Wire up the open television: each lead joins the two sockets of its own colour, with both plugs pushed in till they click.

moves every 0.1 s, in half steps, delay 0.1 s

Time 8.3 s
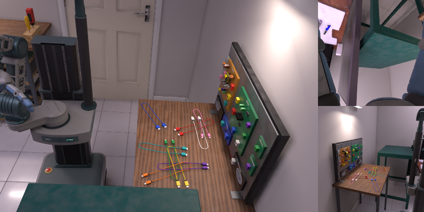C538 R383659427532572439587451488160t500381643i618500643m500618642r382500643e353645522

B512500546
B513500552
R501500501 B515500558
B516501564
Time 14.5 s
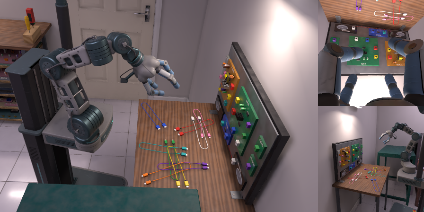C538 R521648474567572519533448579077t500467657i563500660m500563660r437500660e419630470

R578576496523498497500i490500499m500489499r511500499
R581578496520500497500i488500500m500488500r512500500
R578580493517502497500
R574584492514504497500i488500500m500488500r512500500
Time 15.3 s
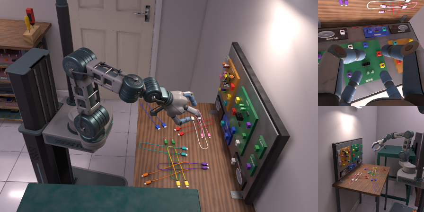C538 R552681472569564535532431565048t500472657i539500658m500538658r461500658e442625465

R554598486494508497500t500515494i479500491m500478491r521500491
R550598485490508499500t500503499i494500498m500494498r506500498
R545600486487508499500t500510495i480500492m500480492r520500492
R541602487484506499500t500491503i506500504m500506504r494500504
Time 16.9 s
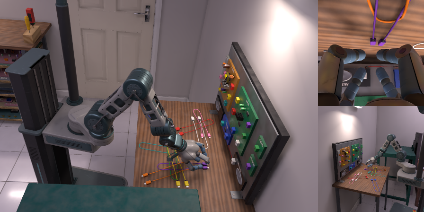C538 R576745463572568511537448577037t500472657i528500657m500528657r472500657e494638459

R518546501
R508536500
R501526496
R501520490
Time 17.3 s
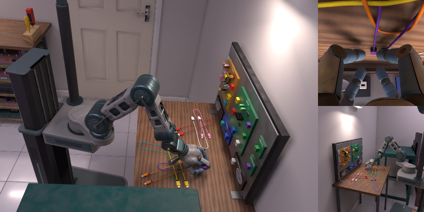C538 R579753463572568511537448577037t500472657i528500657m500528657r472500657e501644458

R503512480
R503500475
R501480482
R503460497
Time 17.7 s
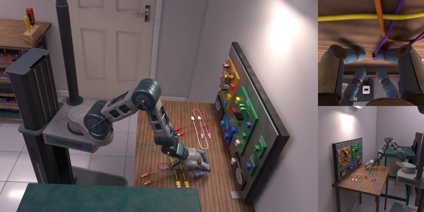C538 R579756460572568511537448577037t500472657i528500657m500528657r472500657e502647455

R504446507
R507448507
R506468503
hold
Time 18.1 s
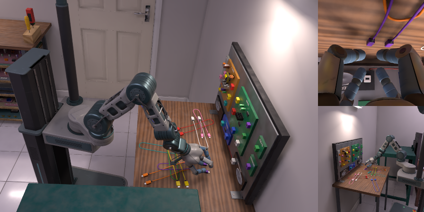C538 R580746460572568511537448577037t500472657i528500657m500528657r472500657e497641457

hold
hold
hold
R501490501500512503500t500502499i498500499m500497499r502500499
R500480503499526504500t500506498i492500497m500491497r508500497
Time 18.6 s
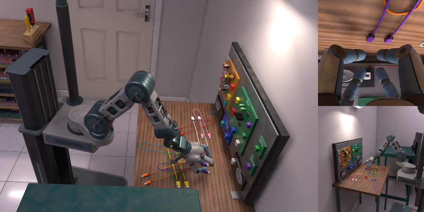C538 R581745460572568511537448577037t500472657i528500657m500528657r472500657e496640457

R500480506499536507500t500502499i497500499m500497499r503500499
R500488506499538507500t500505498i492500497m500492497r508500497
R501508501499532507500t500497502i504500502m500505502r496500502
R501524501499520504500m500505502
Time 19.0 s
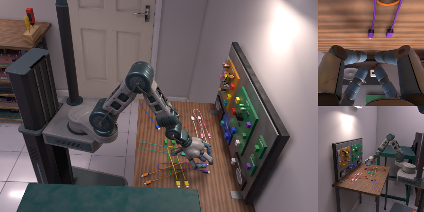C538 R581742460571571497553450568028t500476656i524500655m500523656r476500655e495635468

R500520500499510501500t500496502
hold
hold
R500500500
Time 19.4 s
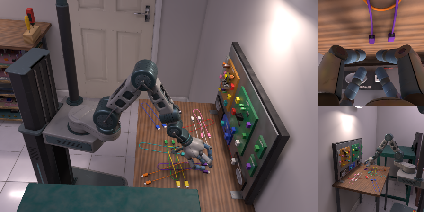C538 R581745460568572488562452561035t500473658i527500657m500527657r473500657e499636473

hold
R504512499
R513530499501500501500
R516544499
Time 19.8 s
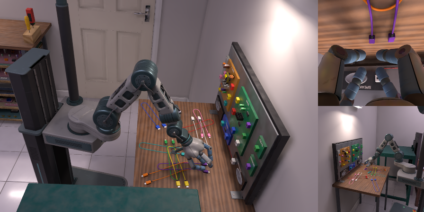C538 R581746460568572488562452561035t500473658i527500657m500527657r473500657e500637473

R513544499
R506530500
R500514500
R500504500
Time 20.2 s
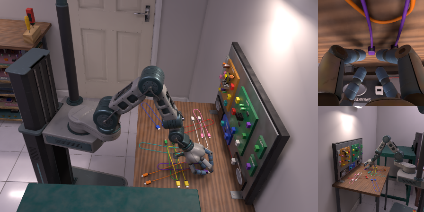C538 R583754460567573488563452561035t500473658i527500657m500527657r473500657e507643472

hold
hold
hold
R500502500
R500504500
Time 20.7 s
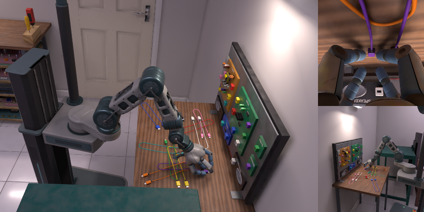C538 R583755460567573488563452561035t500473658i527500657m500527657r473500657e507643472

R500506500
R500508500
R500508500
R500508500
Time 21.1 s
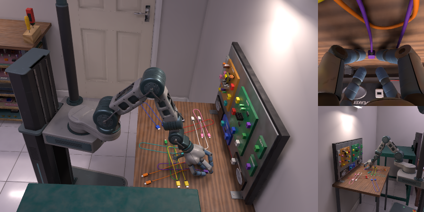C538 R584756460568573488563452561035t500473657i527500657m500527657r473500657e508644472

R500500500
hold
Rt500498500
Rt500499500
hold
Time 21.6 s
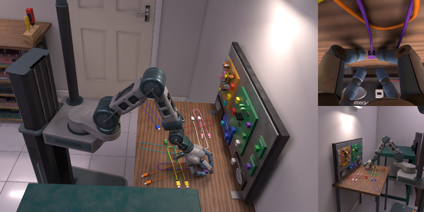C538 R584756460567573488563452561035t500473657i527500657m500527657r473500657e508644472

hold
R499502501t500504500i496500500m500495500r504500500
R497502503
Rt500504500r504500500
R501502501500498500500t500504500i496500500m500495500r504500500
R500504500t500502500i498500500m500499500r502500500
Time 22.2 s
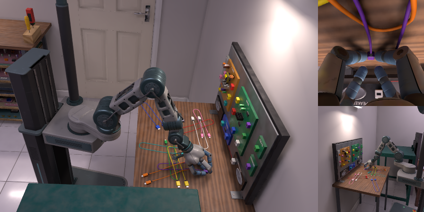C538 R583757460567573489563452561027t500477657i524500657m500523657r476500657e509644472

R500504500t500513494i480500490m500480490r520500490
R500504500t500522487i467500479m500467478r533500479
Rt500523486i466500477m500467477r532500478
Rt500515491i476500485m500485490r514500490
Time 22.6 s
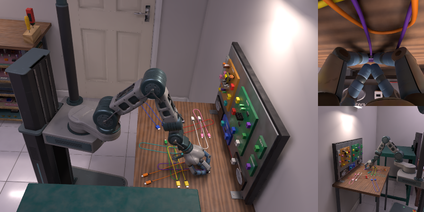C538 R583758460567573489562452562008t500482655i519500655m500509651r491500651e509645472

R500502500t500509496i484500492m500494497r506500497
Rt500507497i487500494m500497499r503500499
Rm500496498
hold
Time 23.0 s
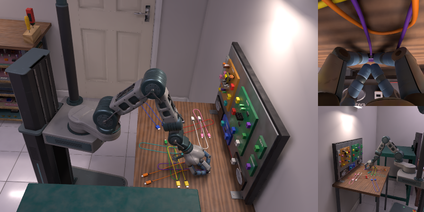C538 R583758460568573489562452562009t500481656i519500656m500509652r490500652e509645472

Rt500509496i485500492m500494496r506500496
Rt500511495i482500491m500491495r509500495
Rt500513494i479500489m500488493r512500493
Rt500515492i477500486m500486490r514500491
Rt500516491i474500484m500483489r516500489
Rt500518490i472500482m500482487r518500488
Rt500513494i479500488m500489493r511500493
Rt500507497i488500494m500497498r503500498
Rt500511495i482500490m500492495r508500495
Rt500515492i475500485m500485490r515500490
Rt500519489i470500480m500479485r521500486
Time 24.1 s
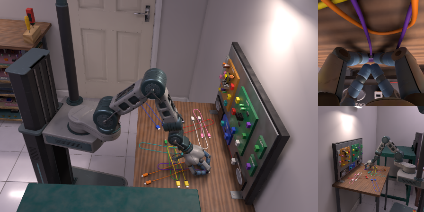C538 R583758460568573489562452562009t500481656i519500656m500509652r489500652e509645472

Rt500522486i466500476m500476481r524500482
Rt500517490i472500482m500482487r518500488
Rt500512494i480500488m500490493r510500493
Ri479499488m500489493r511500493
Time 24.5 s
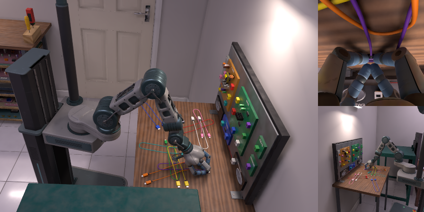C538 R583758460567573489562452562007t500482655i518500655m500508651r491500651e509645472

Rt500513494r512500493
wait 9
Ri478499487m500488492
hold
hold
Rt500512494m500511506r490500506
hold
hold
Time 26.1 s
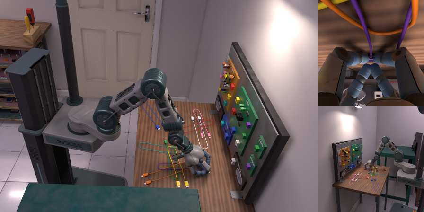C538 R583758460567573489562452562009t500481655i519500655m500510652r489500652e509645472

hold
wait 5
Rt500506497i488500494
Rt500499500i499500500
Rt500498500i502500500m500502500r498500500
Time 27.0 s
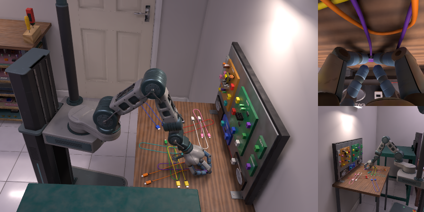C538 R583758460567573489562452562019t500481655i519500655m500519657r480500657e509645472

Rt500498500i502500500m500503500r497500500
hold
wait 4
R499502499i501500500
hold
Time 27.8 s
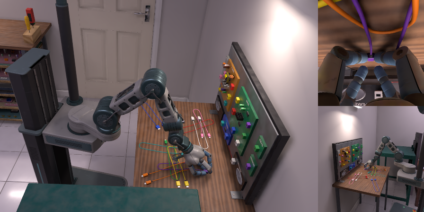C538 R583757460568573489562452562024t500479655i521500655m500522657r477500657e509645472

Rt500499500
hold
hold
Rt500501500i495500498m500491496r510500496
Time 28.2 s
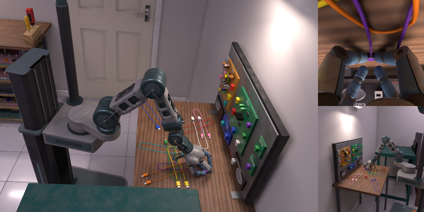C538 R583757460568573489562452562025t500478655i521500655m500522657r477500657e509645471

Rt500516492i474500485m500470482r531500481
Rt500528482i458500468m500455464r545500464
Rt500530479i456500463m500460463r540500463
Rt500525483i463500471m500470474r530500474
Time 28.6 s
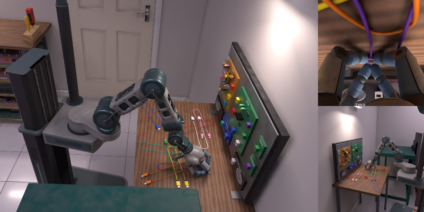C538 R583758460567573489562452562009t500481654i517500654m500509651r492500651e509645471

R500500500t500520489i470500479m500476482r524500482
Rt500515492i476500485m500483488r517500488
R500502500t500511495i483500490m500489493r511500493
Rm500488493
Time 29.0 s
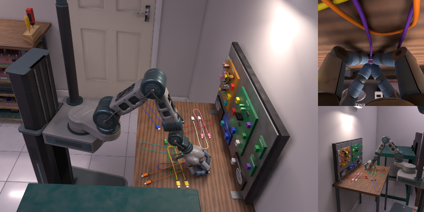C538 R583758460567573489562452562009t500481654i517500654m500509651r492500651e509645471

hold
R500502500
R500504500t500513493i479499487m500485490r515500490
Rt500517491i474499483m500480486r520500486
Rt500520488i469499478m500475481r524500481
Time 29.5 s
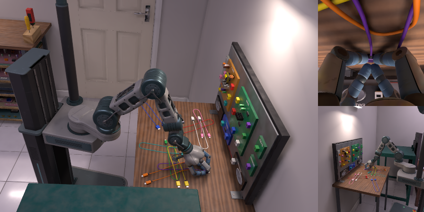C538 R583758460568573489562452562010t500481654i518500654m500509652r491500651e509645471

Rt500523486i465499474m500472477r528500477
Rt500526483i461499469m500468472r532500472
Rt500529480i458499464m500465467r535500467
Ri458499464
Ri459499464
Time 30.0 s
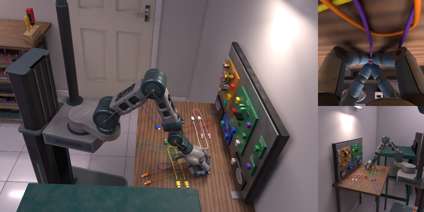C538 R583758460567573489562452562008t500481654i517500654m500508651r492500651e510645471

Rt500528481i459499464r534500468
hold
Rt500527484m500487493r513500494
Rm500512507r488500507
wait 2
Rm500505502
hold
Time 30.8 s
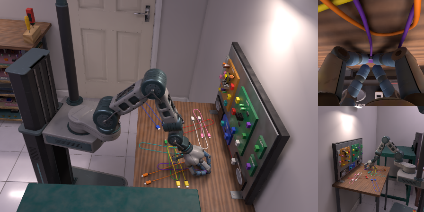C538 R583758460567573489562452562018t500481654i517500654m500518657r482500657e509645471

hold
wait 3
R501472501
R499438501501500499500
R496408501503500497500
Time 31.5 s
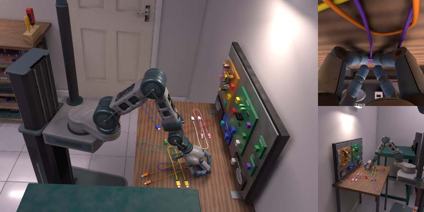C538 R583757460567573489562452562020t500481654i517500654m500520658r481500657e508644472

R492398500504498499500
R490390499506498497500
R486386500504496496500
R484384501504496496500
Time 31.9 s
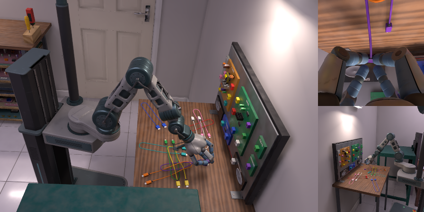C538 R582739460568572491561450561020t500481654i517500654m500520658r481500657e492632472

R486382503507496496500
R483382500506496494500
R477382500506494494500
R472384497504494496500
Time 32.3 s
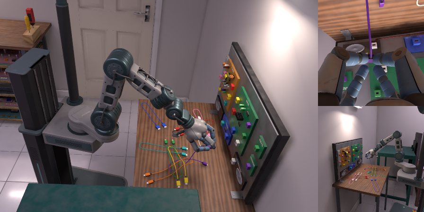C538 R578711461571570496558445560020t500481654i517500654m500520658r481500657e472626472

R467386496503496494500
R465386496503496494500
R462386496503494494500
R460388494500494494500
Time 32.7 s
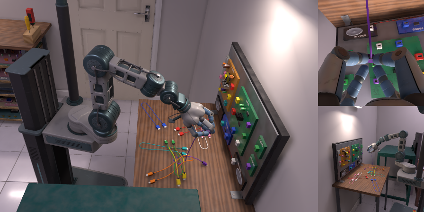C538 R571687461574567500553441561020t500481654i517500654m500520658r481500657e454625473

R460388494499494493500
R459388496497496492500
R459388496496498490500
R459388496493500487500
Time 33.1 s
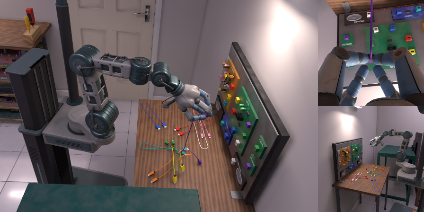C538 R562664459577563502548439563020t500481654i517500654m500520658r480500657e443627474

R459388496492502486500
R459388493492504486500
R460400489490502487500
R470452465490500493500
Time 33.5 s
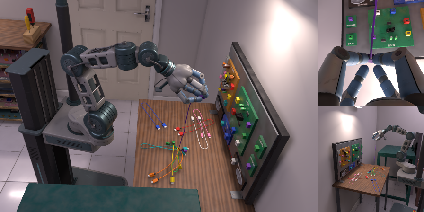C538 R554641458583556497543439566020t500481654i517500654m500520658r480500657e435629476

R482512439492498500500e487494479
R497560429496496507500
R507586434499496510500
R514598441500496511500
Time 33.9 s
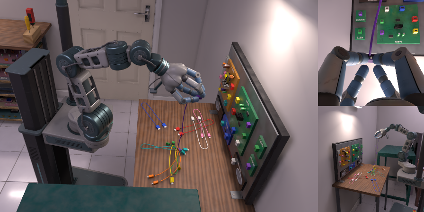C538 R549640448583555495542442570020t500481654i517500654m500520658r480500657e432628473

R517602441500496511500
R523600443499496510500
R534598452500496508500
R548592466499496507500
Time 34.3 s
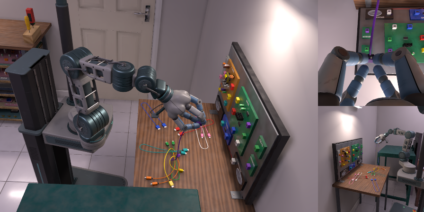C538 R553661435579561498544446571020t500481654i517500654m500520658r480500657e439626467

R562588475497498506500
R574582486497496503500
R581576496499496501500
R582572497499496501500
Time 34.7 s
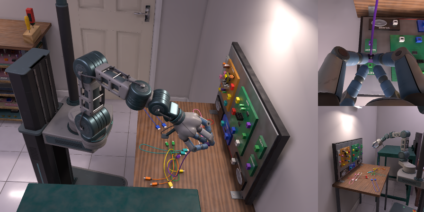C538 R565680430576565500544448573020t500481654i517500654m500520658r480500657e453625460

R581570499
R576566500497498500500
R572560502497498500500
R568554500
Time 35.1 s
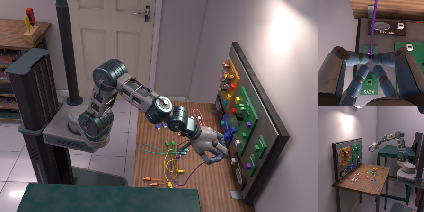C538 R582695429576566501543449575020t500481654i517500654m500520658r480500658e471629454

R564550502
R557542503
R545532503
R527518501
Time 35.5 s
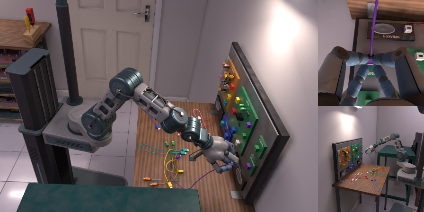C538 R595706429575566501543450575020t500481654i517500654m500520658r480500657e485635452

hold
hold
hold
hold
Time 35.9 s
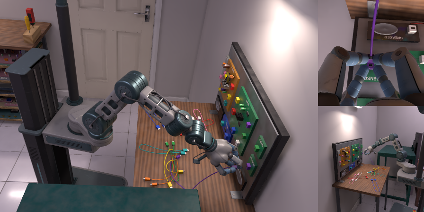C538 R598709429576565501543450575020t500481654i517500654m500520658r480500657e488637451

hold
hold
R517494503497498500500
R530490504
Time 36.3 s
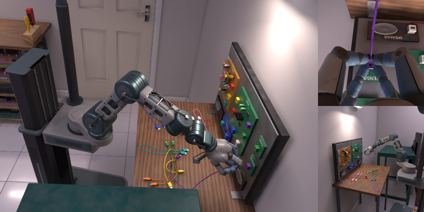C538 R598709429576565501543450575020t500481654i517500654m500520658r480500657e488637451

R533492504
R525496500
R517498500
R511500500
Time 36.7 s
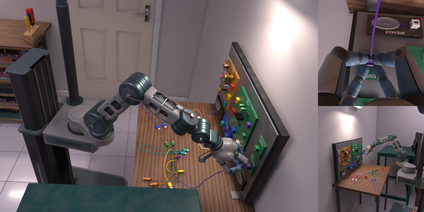C538 R604707430576566501542451576020t500481654i517500654m500520658r480500657e492639452

R508500500
R507500499
R507500499
R508498500
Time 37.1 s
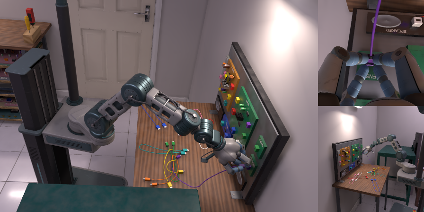C538 R606707430576566501542451576020t500481654i517500654m500520658r480500657e494640452

R510498501
R513496501499500499500
R516496501
R520498503
